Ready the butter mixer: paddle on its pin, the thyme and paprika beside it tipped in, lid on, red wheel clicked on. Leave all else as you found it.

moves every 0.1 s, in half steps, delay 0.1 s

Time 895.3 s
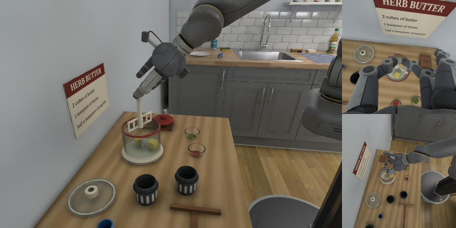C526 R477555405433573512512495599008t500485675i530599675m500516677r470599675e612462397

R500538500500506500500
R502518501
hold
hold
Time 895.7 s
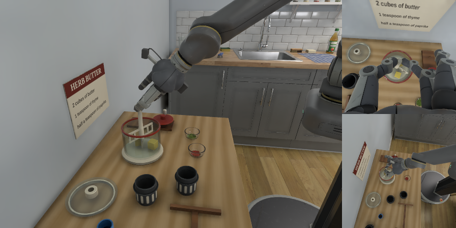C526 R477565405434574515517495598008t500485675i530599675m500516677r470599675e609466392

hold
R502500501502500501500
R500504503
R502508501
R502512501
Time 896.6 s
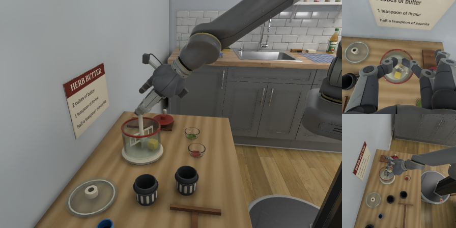C526 R477569406434573515517494598008t500485675i530599675m500516677r470599675e608468390

R502530501
R500522500
R500512500
hold
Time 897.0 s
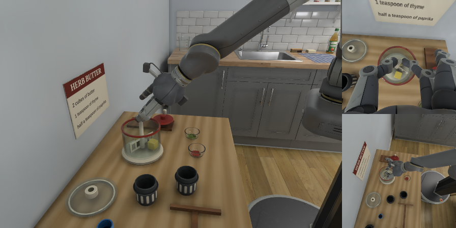C526 R477575406434573515517494598008t500485675i530599675m500516677r470599675e605470389

R502504501501500498500
hold
hold
R500502500t500511496m500481492
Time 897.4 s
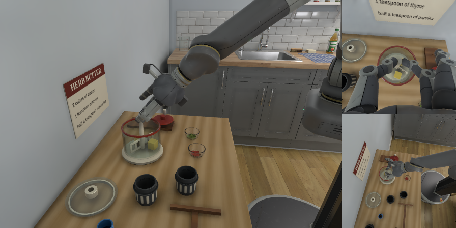C526 R477575406434573516517494598008t500485675i530599675m500516677r470599675e605470389

Rt500504499m500493498
R500500500t500499500m500501500
R502498501t500498500m500502500
R500488503t500497500m500503500
R502474501t500496500m500503500
R509460504500498500500t500487500i500512492m500511500r500512492
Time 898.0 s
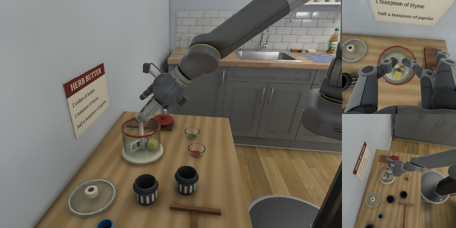C526 R477574406434573516517494598013t500482675i530599675m500519678r470599675e606470389

R522452511501496498500t500479500i500515491m500519500r500515491
R544464525500492497500t500473500i500516490m500525500r500516490
R565486536501488496500t500477500i500513490m500521500r500513490
R578508543499486494500i500507494r500507494
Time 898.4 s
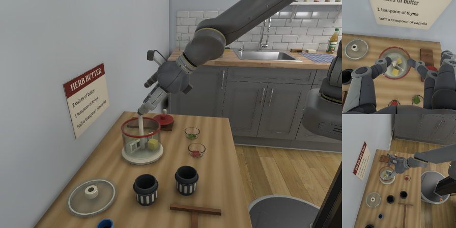C526 R482566408434574514513493599050t500464676i530614666m500537678r470614666e612463395

R581522542500484493500t500492500i500509492r500509492
R567528537500484493500i500509492r500509492
R553528529499486494500
R548528526501488496500
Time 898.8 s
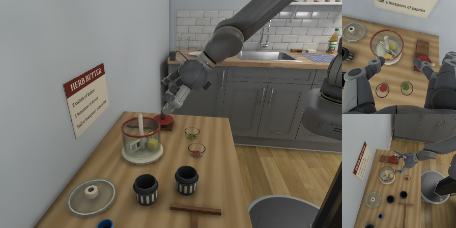C526 R498569417436577507501492600076t500450676i530621661m500549678r470621661e620455410

R543526522501488496500
R536522519500490497500
R531520518500492497500
R531522515500492497500
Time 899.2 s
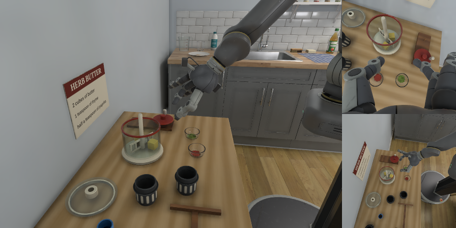C526 R508575422437578501492492599077t500449676i530622659m500549678r470622659e622452421

R531522515500492497500
R531524518500492497500
R534528518500492497500
R535530516500492497500
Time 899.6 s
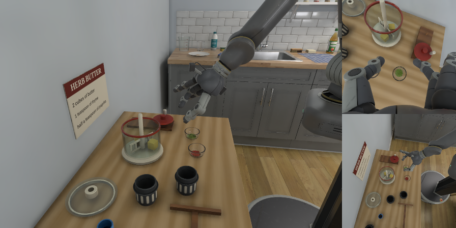C526 R515580426439579498486492599077t500449676i530622659m500549678r470622659e623452429

R534530518500492497500
R537536520498492499500e495506536
R537544520498492499500e487508530
R526540512498494499500
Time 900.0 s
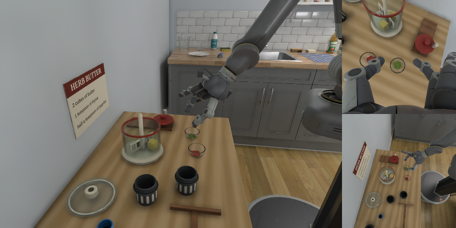C526 R523587430440580494480492598077t500449676i530622659m500549678r470622659e623452437

R509528504
R502514501
R500506500
hold
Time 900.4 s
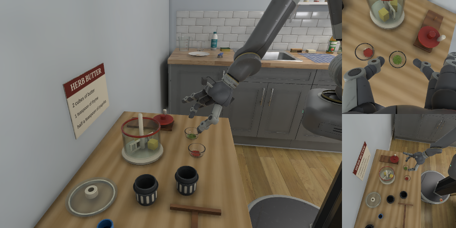C526 R526594431441580492477493597077t500449676i530622659m500549678r470622659e619454440

hold
hold
R498508499
R496522499
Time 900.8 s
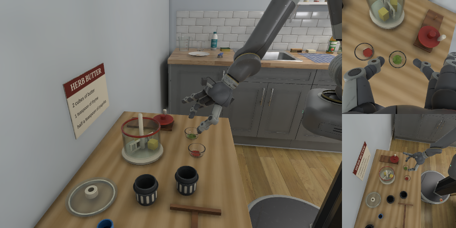C526 R526594431441580492477493597077t500449676i530622659m500549678r470622659e619454440

R490538497
R488546496
R491540496
R494526498
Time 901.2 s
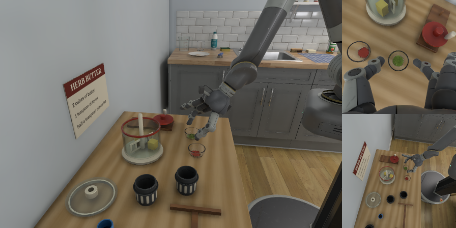C526 R524602431441580492477493597077t500449676i530622659m500549678r470622659e610458440

R497512500
hold
R500500500
hold
hold
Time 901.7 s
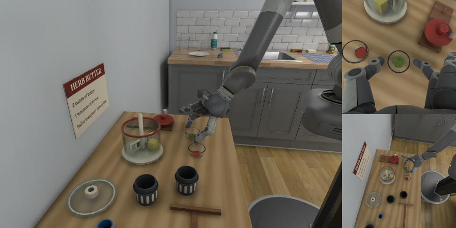C526 R523605430441580492477493597077t500449676i530622659m500549678r470622659e606460440

Rt500505500i500502498m500495500r500502498
hold
Rt500505500m500495500
Rt500505500i500503497m500495500r500503497
Rt500505500m500495500
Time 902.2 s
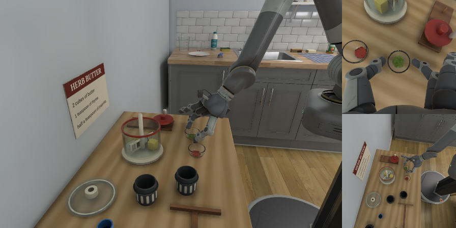C526 R523605430441580492477493597068t500453676i530621660m500544678r470621660e606460440

Rt500505500m500495500
Rt500505500m500495500
Rt500505500m500495500
Rt500505500m500495500
Rt500505499i500503497m500492498r500503497
